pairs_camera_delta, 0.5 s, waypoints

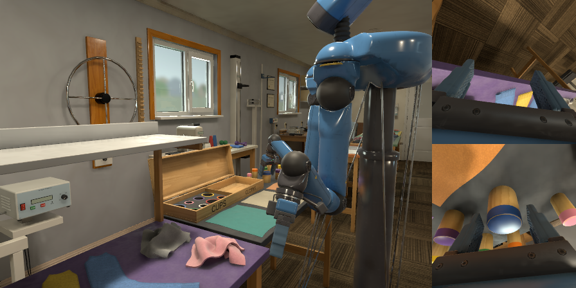R 312 180 1772, -14 90 42, -91 6 -42, 72. L 151 265 719, -27 94 -21, -18 -26 -95, 94. Base. Camera 441, -1 -99 -12

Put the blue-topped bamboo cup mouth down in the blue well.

R: position x=+0 y=+0 z=+0 grip=-10 | L: position x=+0 y=+0 z=+0 | base forward=+0 left=+0 turn_left=+0.0
